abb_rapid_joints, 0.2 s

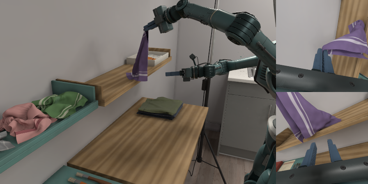R joints 70 10 -80 99 -8 -74 -88, 581 82 1191, 96 24 -13, 20 -95 -24, 30. L joints 133 34 -113 78 -94 44 -50, 671 173 1431, 89 -19 -42, -41 10 -91, 2. Torso joints 503. Base. Camera 243 1227 1509, 38 -86 -33, -91 -41 1
T_ROB_R: MoveAbsJ [70.2,9.8,-80.0,99.1,-7.7,-73.9,-87.9], vmax, fine, tool0;
T_ROB_R: g_MoveTo 29.7;
T_ROB_L: MoveAbsJ [132.7,34.3,-112.8,78.4,-94.1,44.3,-49.7], vmax, fine, tool0;
T_ROB_L: g_MoveTo 1.8;
Set_torso [503.4];
Set_base [0.0,0.0,0.0];

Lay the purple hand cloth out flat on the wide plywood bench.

T_ROB_R: MoveAbsJ [71.3,5.0,-84.1,93.9,-11.6,-72.2,-90.2], vmax, fine, tool0;
T_ROB_L: MoveAbsJ [132.7,34.4,-112.8,78.4,-94.2,44.2,-49.7], vmax, fine, tool0;
T_ROB_L: g_MoveTo 0.0;
